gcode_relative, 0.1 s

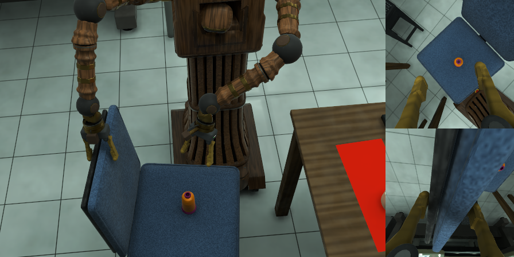R 513 -445 870, 31 4 -95, 14 99 9, 74. L 524 -122 838, 34 -25 -91, -59 -81 0, 90. Camera 1376 -153 2183, -58 2 -81, 8 100 -4

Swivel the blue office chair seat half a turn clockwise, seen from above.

T1 G91 G1 X-17.2 Y5.6 Z0.1 A0.0 B0.0 C-4.1 S68.1
T2 G91 G1 X-4.3 Y18.8 Z14.2 A-0.1 B0.2 C1.2 S89.8
